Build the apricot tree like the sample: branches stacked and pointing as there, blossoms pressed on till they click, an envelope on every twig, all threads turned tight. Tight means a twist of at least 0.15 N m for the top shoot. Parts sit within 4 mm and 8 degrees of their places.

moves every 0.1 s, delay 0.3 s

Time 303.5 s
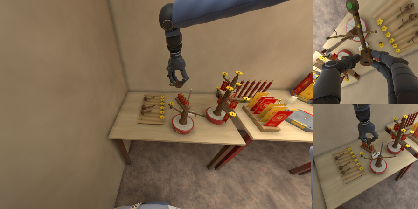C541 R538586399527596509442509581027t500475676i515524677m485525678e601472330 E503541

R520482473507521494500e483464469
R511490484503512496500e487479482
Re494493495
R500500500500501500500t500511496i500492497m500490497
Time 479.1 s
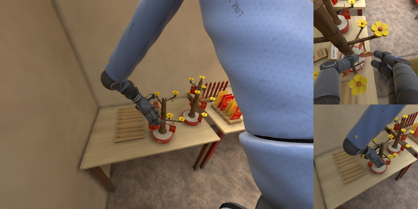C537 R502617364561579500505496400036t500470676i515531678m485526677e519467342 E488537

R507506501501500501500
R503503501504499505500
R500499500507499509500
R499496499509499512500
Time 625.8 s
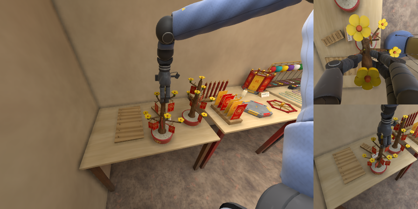C537 R508591382500600500511500401019t500479677i515521678m485519678e606474340 E488537

R499492499500496499500t500497500m500503501e498495497
R499497499500479499500e497493496
R499498498500461500500
R499499498500452500500e498494496
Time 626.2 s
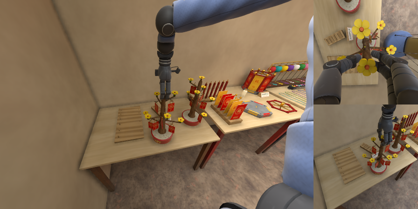C537 R508585382500600500511500401025t500476677i515524678m485523677e605471339 E488537

R499498498500451500500m500501500
R499498499500467500500
R499499499500486500500
hold
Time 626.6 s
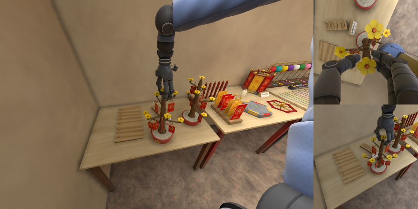C537 R508585382500600500562500422028t500474676i515524678m485524678e604468336 E488537

hold
R499499498t500502500i500498500m500498500
R499500498t500505500i500496500m500495500
Ri500496500
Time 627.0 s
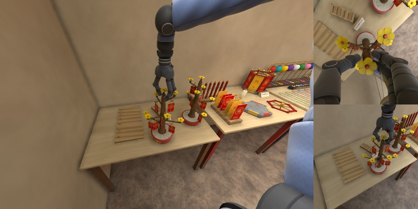C537 R508585382500600500577500437028t500474676i515524678m485524678e603468336 E488537

R499499499500503500500t500505500i500495500m500495500
R499499499501518500500t500505500i500496500m500495500e502503501
R500499499501534500500t500500501i500495500m500495500
R500499499500543500500t500502499i500499499m500498499
R500499499500544500500t500510496i500494498m500494497e504509507
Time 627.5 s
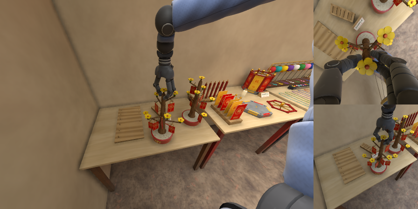C537 R508585382500600500576500435019t500479676i515520678m485520678e604468336 E488537

R500499499500544500500t500516493i500490496m500489495
R499499498500544500500t500517492i500488495m500487495e504508505
R499499498500544500500t500517493
R499498498500542500500
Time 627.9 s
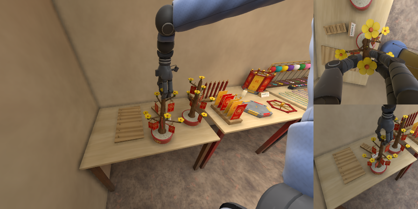C537 R508585382500600501522501403015t500481676i515518678m485518678e605471338 E488537

R499498498500537500500e503507505
R499499498500532500500
R498499498500529500500
R498499498500528500500e502506503
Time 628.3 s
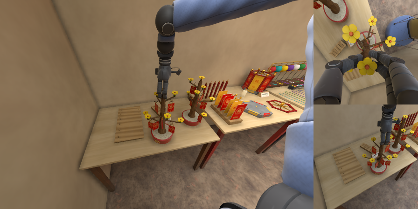C537 R509586382500600500461500408013t500481676i515517677m485517677e607474340 E488537

R498499498500528500500
R498499498501528500500
R498499499500528500500
R498499499500528500500e501503502
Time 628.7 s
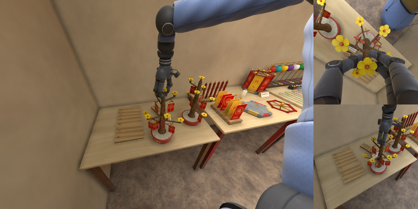C537 R509586382500600500426500433013t500481676i515517677m485517677e607476341 E488537

R498499499500528500500e497492495
R498499499501528500500e497490494
R498499499501529500500
R498499499500528500500e503505502
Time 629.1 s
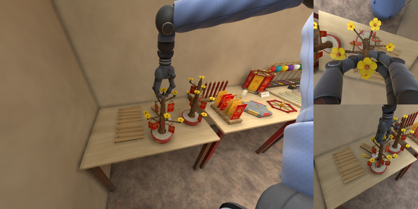C537 R509586382500600500405501468013t500481676i515517677m485517677e607476341 E488537

R498499499500528501500
R497499499500528500500
R498499499500529500500e502505504
R497499500501528500500
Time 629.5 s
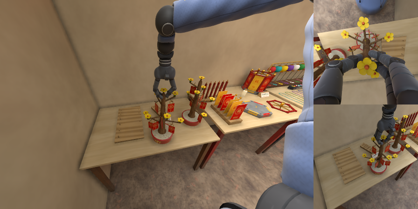C537 R509585382501600500400501509013t500481676i515517677m485517677e607475341 E488537

R498499499501528500500
R498499499500528500500e501498498
R498499500500529501500e498490493
R498499500501528500500
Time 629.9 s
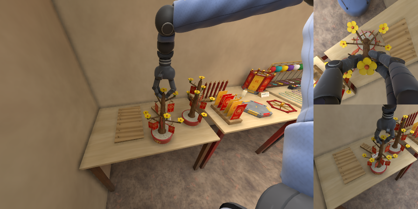C537 R509586381501600501412500548013t500481676i515517677m485517677e607477343 E488537

R498499500501529500500e502503501
R498499500500527501500
R498499500500517501500
hold
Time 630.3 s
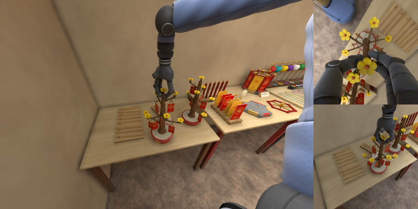C537 R509586381501600501439500580013t500481676i515516677m485517677e607475341 E488537

hold
hold
R499499500501509500500
R499499500501518500500e502502501
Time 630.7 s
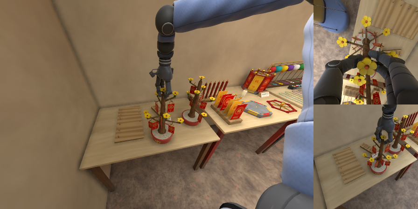C537 R509586381500600500457500590013t500481676i515516677m485517677e607476342 E488537

R499499500500514500500
hold
R499499500
hold
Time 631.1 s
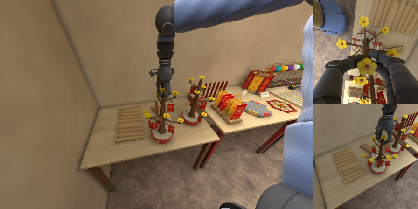C537 R509586381501600500472500596013t500481676i515516677m485517677e607476342 E488537

R499499500501500500500t500513495i500493498m500491497
R499498499t500504498i500497499m500497499
R499497498t500499500i500501500m500501500
Rt500498500i500502500m500502500
R499498499500497500500t500497500i500503500m500503500
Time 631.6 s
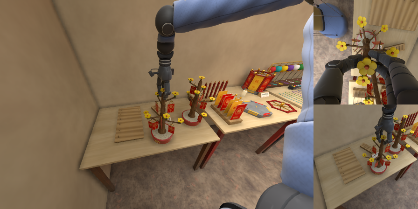C537 R509586381501600500473500596013t500481676i515517677m485517677e607476342 E488537

R499498499500480500500t500496500i500504500m500504500
R500498499500462500500i500504500e500496497
R500498499500452500500
R499498499500451500500t500499500i500502500m500502500e498493495
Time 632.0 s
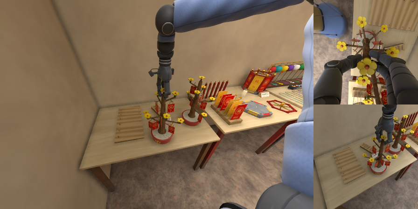C537 R509585381500600500468500595020t500478676i515519677m485520678e607476341 E488537

R499499499500463500500t500499500i500502500
R499499498500482500500i500502501
Rm500501500
hold
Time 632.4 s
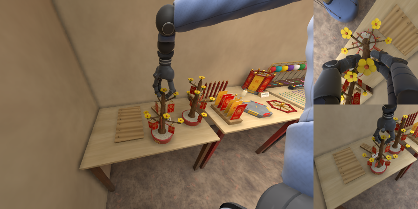C537 R509585381500600500416500555026t500475676i515523677m485523678e607473339 E488537

Ri500499500m500500501
R499499499t500504500i500495500m500496500
Ri500495500m500495500
Rt500504500i500495500m500494500
Rt500504500i500495500m500495500
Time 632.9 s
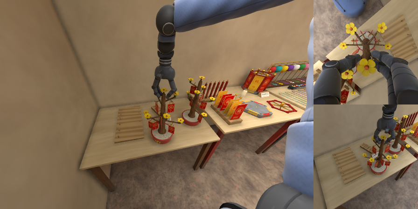C537 R509585381500600500412500548027t500475676i515524678m485524678e607473339 E488537

R499499499500504500500t500499500i500495500m500495500
R499499499500511500500t500499500i500495500m500500499
R499500498500516500500t500501500i500499500m500498500
R500500498500518500500t500509497i500496498m500494498e501503502
